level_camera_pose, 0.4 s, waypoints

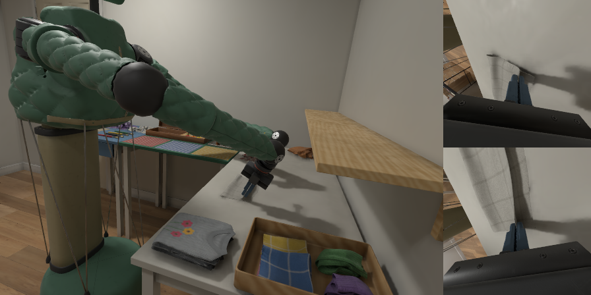R 128 402 859, -34 91 23, 85 41 -33, 2. L 197 402 1066, -49 85 -20, 84 40 -35, 2. Base. Camera 1213, 2 25 97, 100 -8 0
R532600465466591523585541467002 L549601517451585480584540465002 B500500500

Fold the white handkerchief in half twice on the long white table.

R533601464465591523585541467000 L550601516451585480584541465000
